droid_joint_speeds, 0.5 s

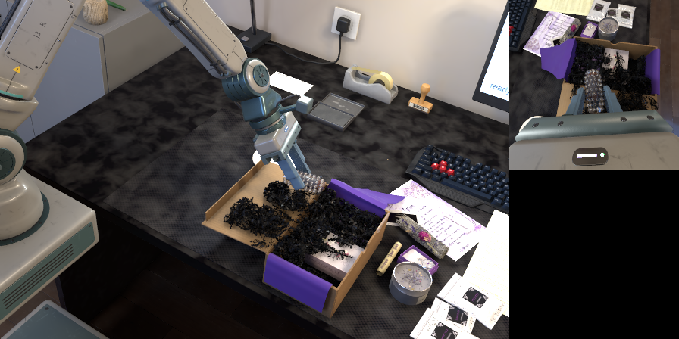R joints 22 29 -22 113 135 -16 78, 434 -422 903, 10 -57 -82, -97 -22 3, 35. Torso joints 461. Camera -386 -769 1645, 67 37 -64, 53 -84 7

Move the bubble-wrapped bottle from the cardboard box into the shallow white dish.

[-0.36, 0.02, 0.04, -0.05, -0.12, -0.01, 0.16, 0.72, 0.000]
